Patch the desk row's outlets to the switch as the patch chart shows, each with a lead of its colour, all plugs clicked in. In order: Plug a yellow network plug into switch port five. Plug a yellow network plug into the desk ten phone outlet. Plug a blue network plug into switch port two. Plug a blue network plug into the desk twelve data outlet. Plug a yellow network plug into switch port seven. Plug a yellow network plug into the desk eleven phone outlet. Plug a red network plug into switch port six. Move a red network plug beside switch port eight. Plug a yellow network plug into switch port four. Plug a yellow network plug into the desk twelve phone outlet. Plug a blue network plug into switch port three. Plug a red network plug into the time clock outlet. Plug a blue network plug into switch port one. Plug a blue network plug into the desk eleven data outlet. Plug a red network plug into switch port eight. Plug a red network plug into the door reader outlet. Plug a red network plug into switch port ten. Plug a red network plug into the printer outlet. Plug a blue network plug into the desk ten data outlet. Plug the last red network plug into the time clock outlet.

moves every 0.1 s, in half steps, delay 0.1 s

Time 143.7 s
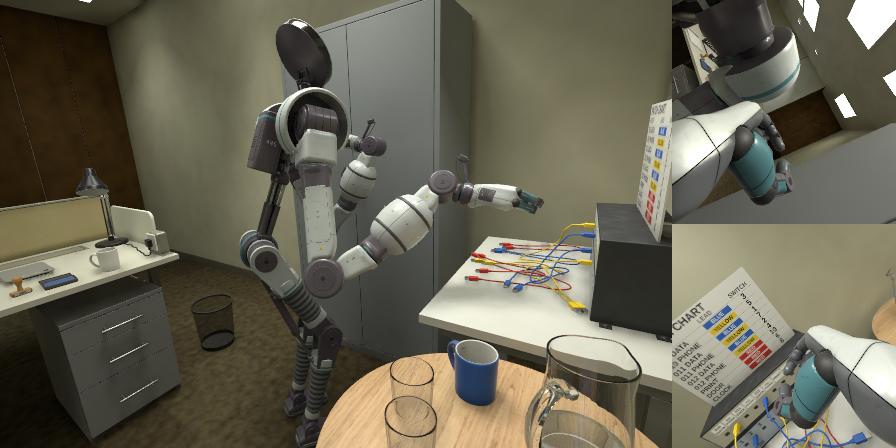C515 R635556481591534522524500403007t524539633i526577636m509554593e485602479 L498497653476482595597499524007t524461633i526422636m509446593e482604631

hold
hold
hold
R498500499500498500500 B500500495
B500500487
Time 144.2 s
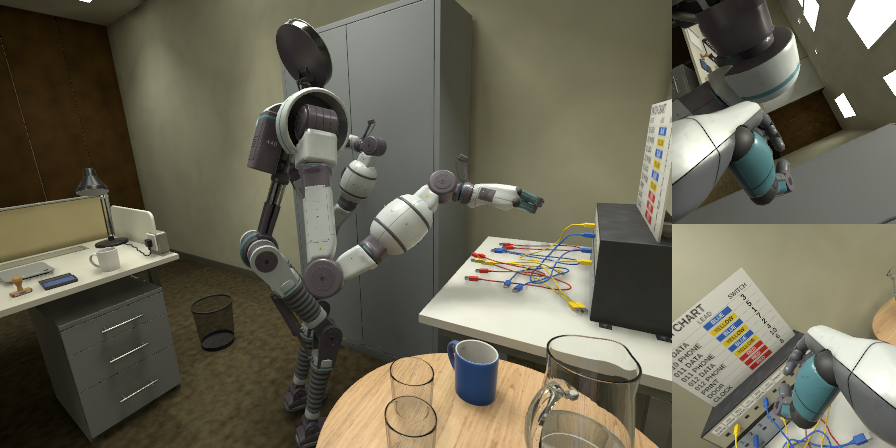C515 R635556480591534522524500403007t524539633i526577636m509554593e484601478 L499497654476482596597500524007t524461633i526422636m509446593e482604631

R500500500500500500500 B500500477
B500500468
B500500459
B500500452
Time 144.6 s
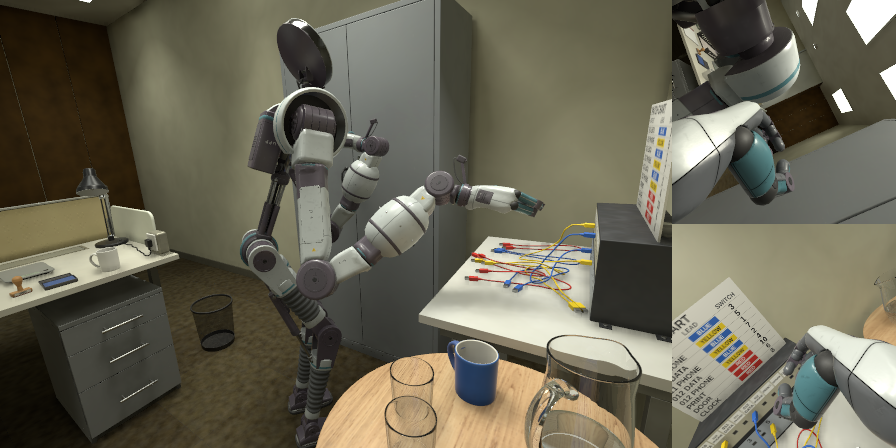C515 R628556466593534515516500401007t524539633i526577636m509554593e476601476 L505497650484482597599500516007t524461633i526422636m509446593e488604628

B500500444
B500500438
B500500432
B500499427
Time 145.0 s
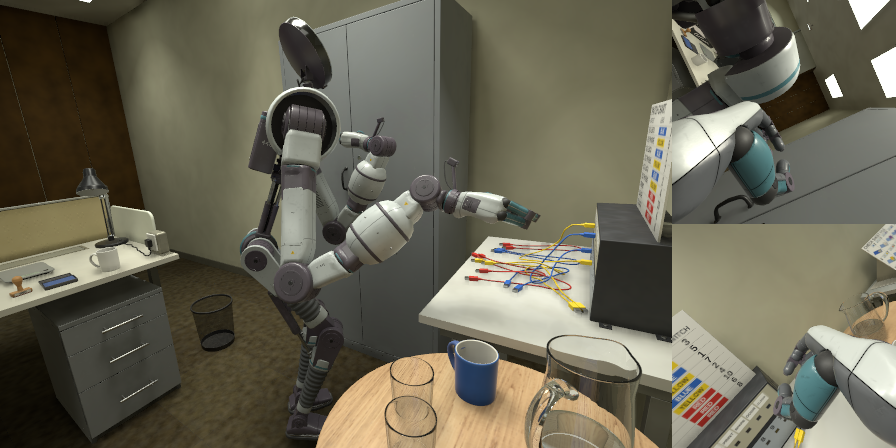C515 R607556437594534499499500400007t524539633i526577636m509554593e458601472 L519497639501482598600500499007t524461633i526422636m509446593e498604620

B500499424
B500500422
B500500420
B500500419
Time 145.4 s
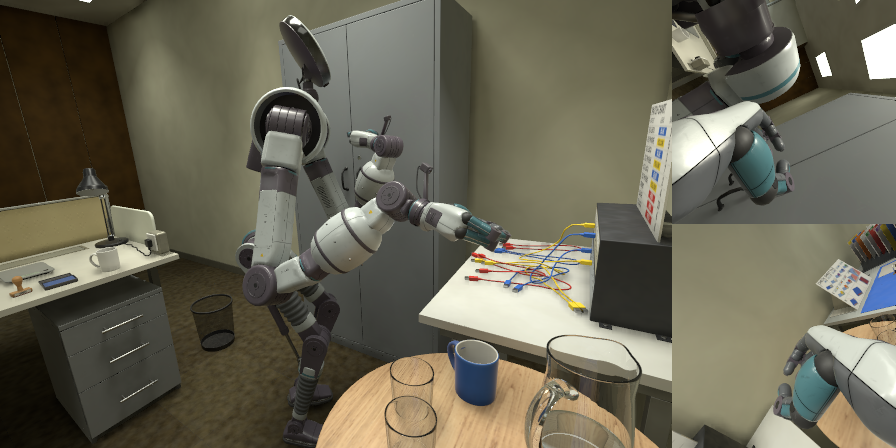C515 R572556403591534477475500403007t524539633i526577636m509554593e435601473 L533497620524482595597500476007t524461633i526422636m509446593e509604607

B500500420
B500500422
B500500425
R500500500 B500500429
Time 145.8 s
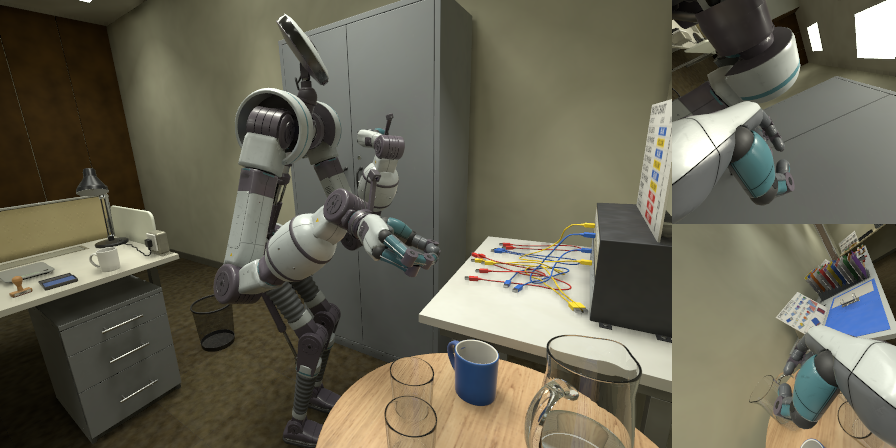C515 R529556379583534456453500412007t524539633i526577636m509554593e413601479 L544497599546482587588500453007t524461633i526422636m509446593e517604592

B500500434
B500500441
B500500448
B500499455
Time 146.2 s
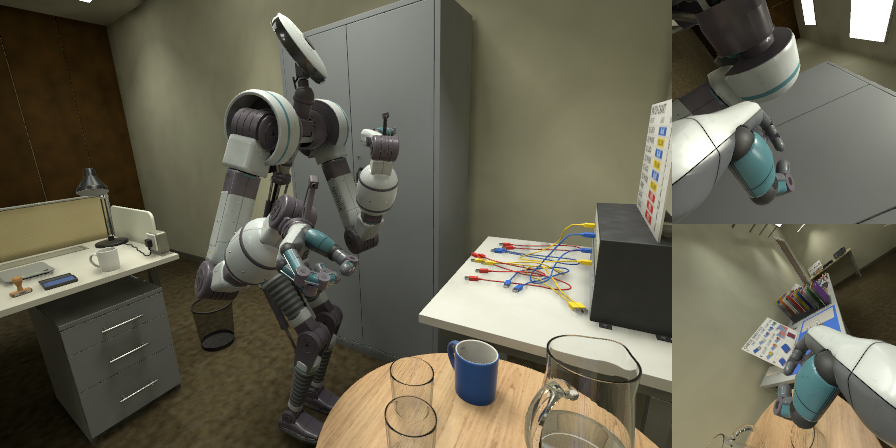C515 R491556367573534441437500423007t524539633i526577636m509554593e398601488 L548497580562482576577499437007t524461633i526422636m509446593e520604579

B500499463
B500500472
B500500481
B500500490
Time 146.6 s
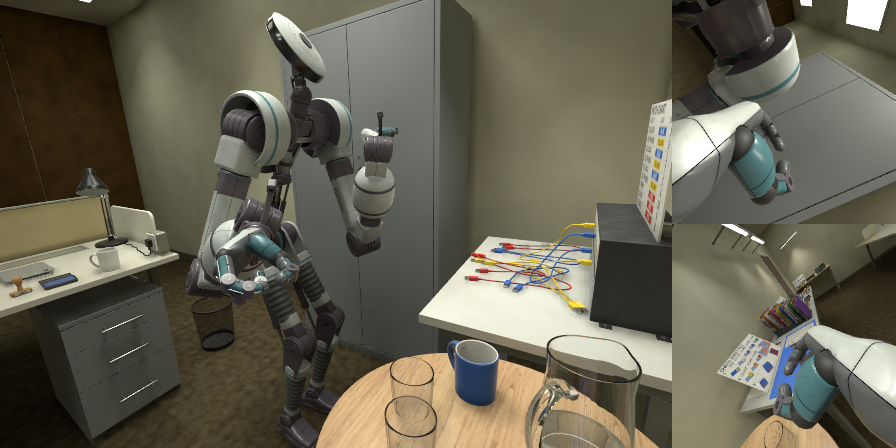C515 R470556364566534433429500430007t524539633i526577636m509554593e390601493 L549497570570482569570500429007t524461633i526422636m509446593e521604572

hold
hold
hold
hold
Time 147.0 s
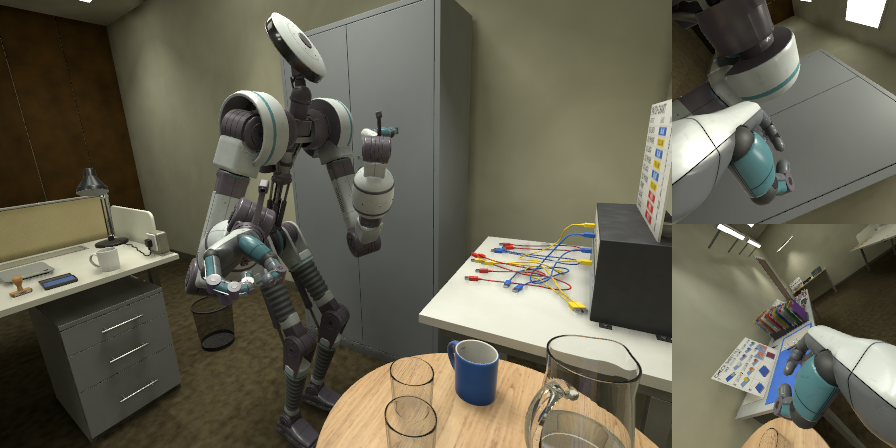C515 R468556364565534433428500430007t524539633i526577636m509554593e390601493 L549497569571482569570500428007t524461633i526422636m509446593e521604572

L502502497
L514518483500502500500
L531536466499506502500
L548550448495516507500e476504493
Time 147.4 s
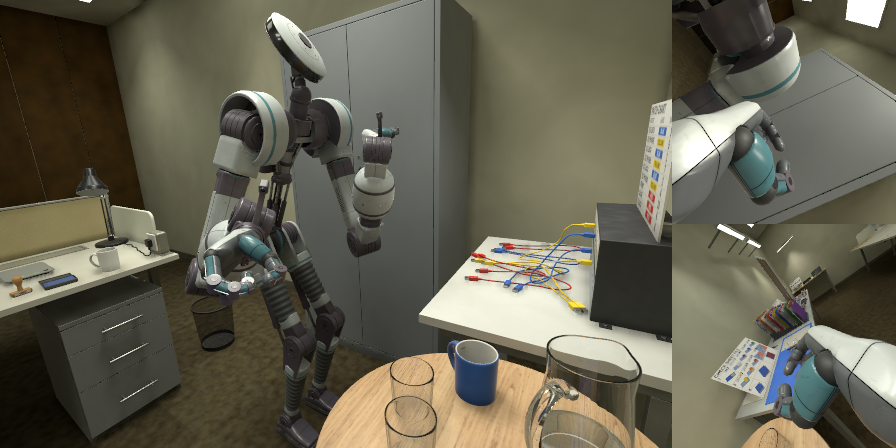C515 R468556364565534432428500430007t524539633i526577636m509554593e390601493 L551500567571482568569500427007t524461633i526422636m509446593e521604574

L557560440489526512500t500501500i499498500e435506471
L556566434489534516500t500505500i499495500e421506469
L555564436487540518500t500508501i499492500e436506480
L554562440488542521500t501510501i499490500e459504493
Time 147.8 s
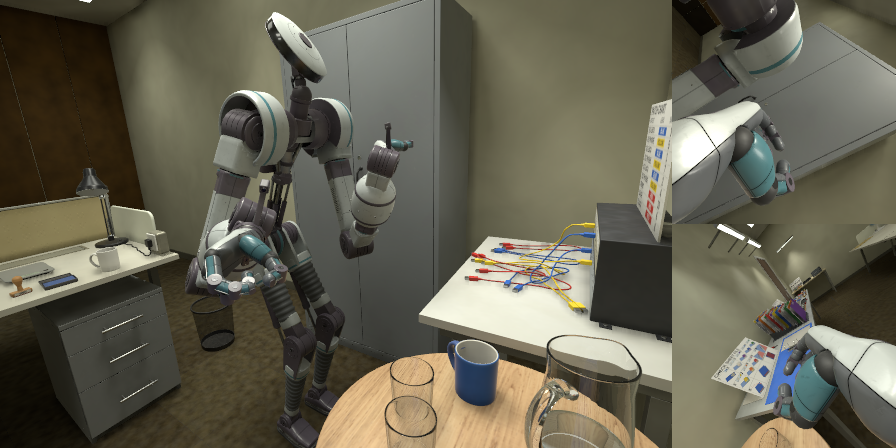C515 R468556364565535432428500431007t524539633i526577636m509554593e390601493 L564514553584493553553500415012t524464633i526419636m509446593e509605569

L554558443490544522500t501511502i499489500e481504506
L555556446491546523500t499511506i498489506e499506519
L552556446494548525500i498493506e512506528
L551552448496550527500t498504504e525506534
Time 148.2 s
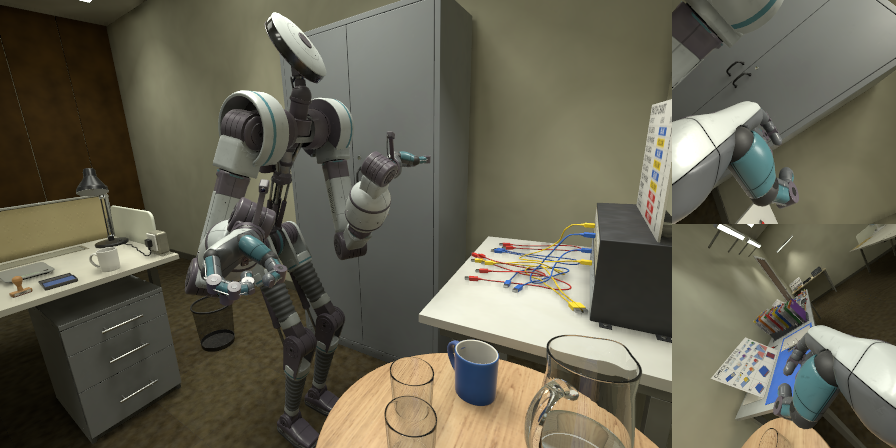C515 R468556364565534432428500430007t524539633i526577636m509554593e390601493 L576527539596510524524500403032t524478638i524405639m509446593e508606573

L552550451496550527500e525504537
L552550451499550526500e512504535
L552550451502550528500t499500500e494506530
L552550451505550528500t501500500e481508523
